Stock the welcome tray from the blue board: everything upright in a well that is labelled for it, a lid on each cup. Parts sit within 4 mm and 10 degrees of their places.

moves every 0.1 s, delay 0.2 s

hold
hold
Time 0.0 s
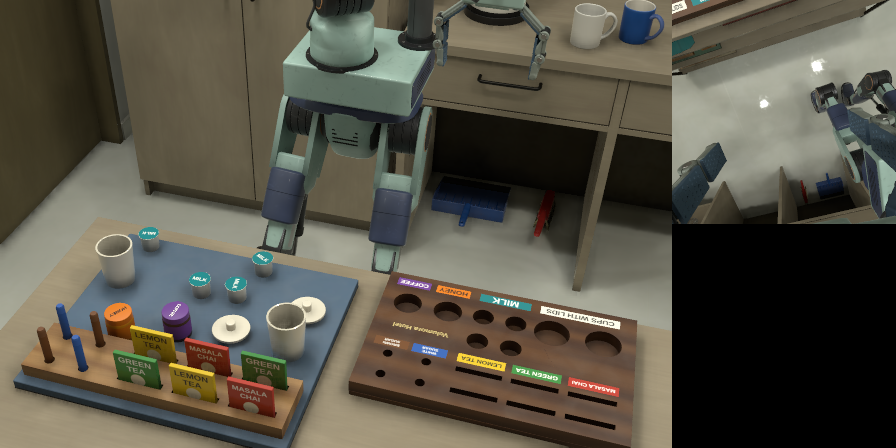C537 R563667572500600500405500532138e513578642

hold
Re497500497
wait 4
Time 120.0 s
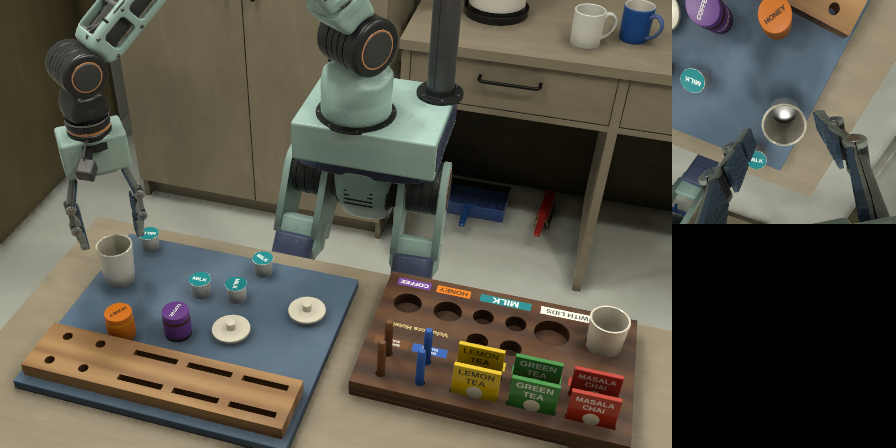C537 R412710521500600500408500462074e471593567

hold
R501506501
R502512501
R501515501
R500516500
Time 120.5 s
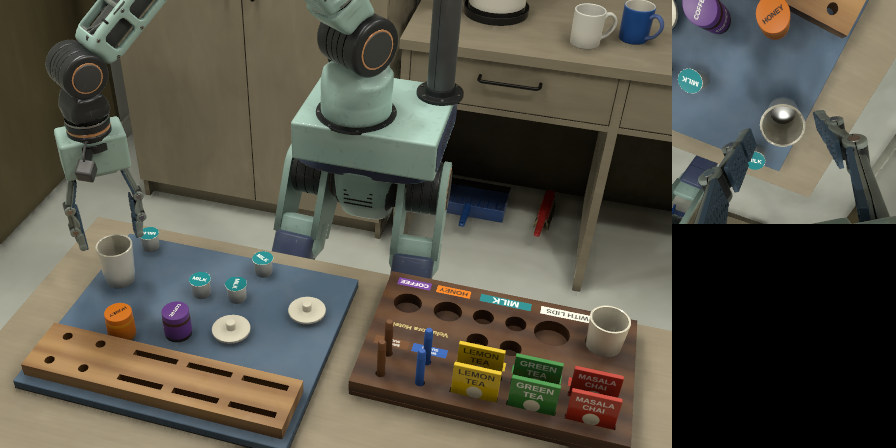C537 R412711521500600500408500462074e471593566

R500514500
R500510500
R501504500
R500501500
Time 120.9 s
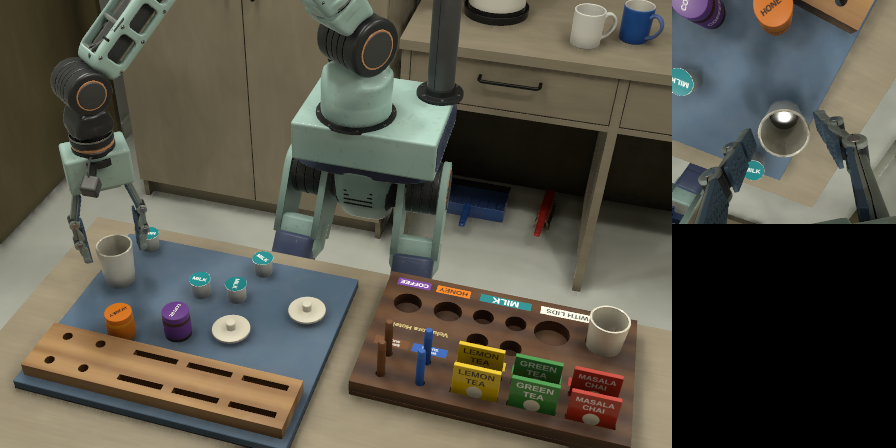C537 R412717521500600500408500462074e469595565

hold
R500500500
R500500500500500500477
R500500500
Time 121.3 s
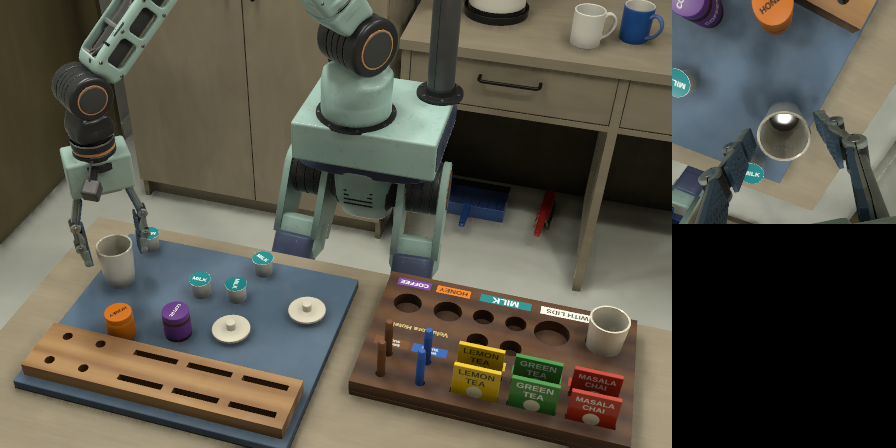C537 R412718521500600500408500462074e468595564

hold
hold
hold
hold
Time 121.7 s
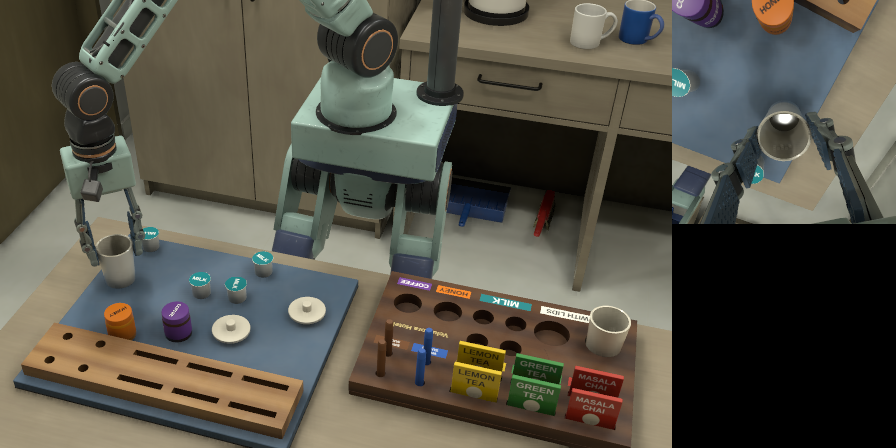C537 R412718521500600500408500462056e468595564

R501499500
R502492499
R507483498
R521478496
R536478493
R546482491
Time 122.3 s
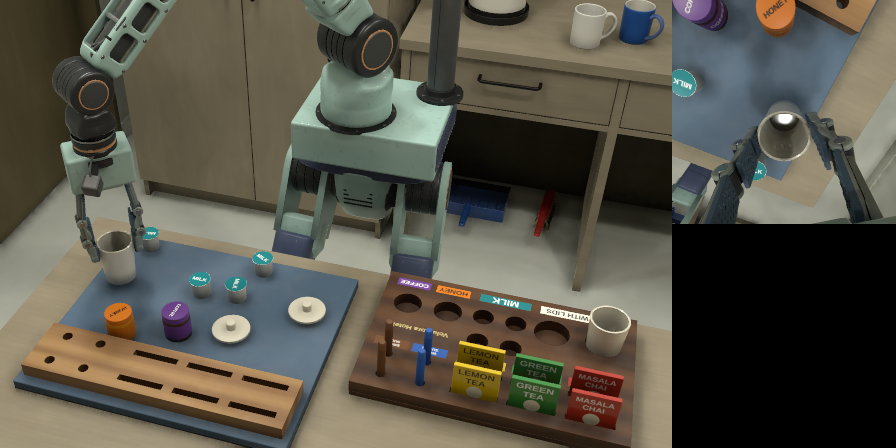C537 R414715521500600500408500462056e470594565

R551487490
R552490490
R553492489
R554494489
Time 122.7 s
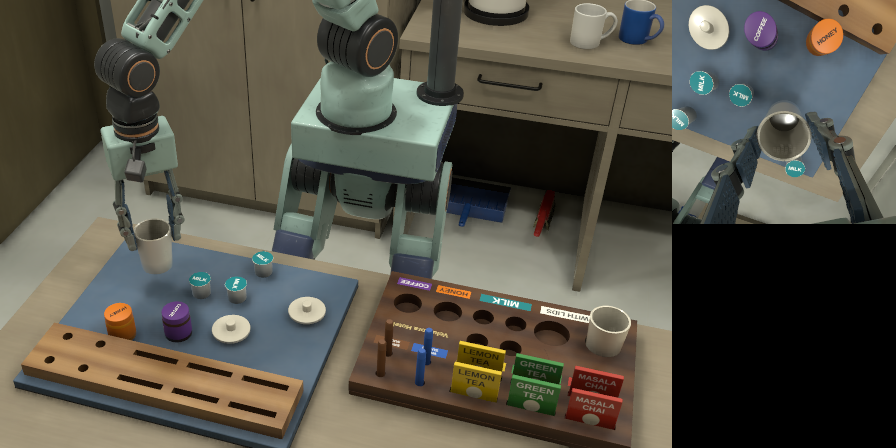C537 R432707517499600500408499462056e483586569

R554496490
R554497490
R554497489
R553498489
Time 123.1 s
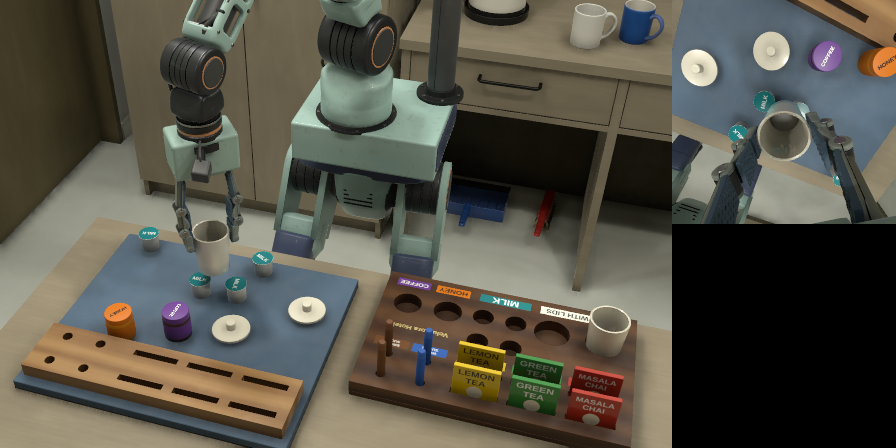C537 R456704512499600500408499462056e494582573

R553498489
R554499489
R554499489
R554499490
